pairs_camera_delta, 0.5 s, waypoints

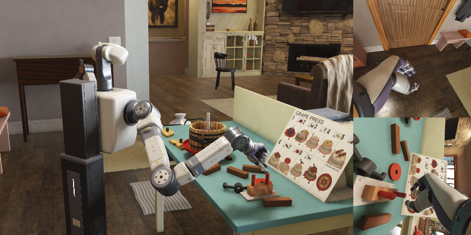R 368 211 1551, 65 76 5, 21 -24 95, 18, tips 15 24 125, 15 70 125, 6 43 74, -10 40 66, -22 39 60. L -670 -179 2477, -1 53 85, 94 -28 19, 27, tips 15 -26 125, 21 -67 125, 4 -67 125, -12 -68 121, -27 -70 109. Base. Camera 714, 0 -97 -25

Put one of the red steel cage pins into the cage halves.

R: position x=+7 y=+32 z=+6 rotation rx=+0.3 ry=+0.4 rz=+0.5 grip=+1 thumb thumb_x=+0 thumb_y=+0 thumb_z=+0 index index_x=+0 index_y=+0 index_z=+0 middle middle_x=+0 middle_y=+0 middle_z=+0 ring ring_x=+0 ring_y=+0 ring_z=+0 little little_x=+1 little_y=+0 little_z=-1 | L: position x=+0 y=+0 z=+0 grip=+1 thumb thumb_x=+0 thumb_y=+0 thumb_z=+0 index index_x=+0 index_y=-1 index_z=+0 middle middle_x=-1 middle_y=+0 middle_z=+0 ring ring_x=+0 ring_y=-1 ring_z=+0 little little_x=+0 little_y=+0 little_z=+0 | base forward=+0 left=+0 turn_left=+0.0
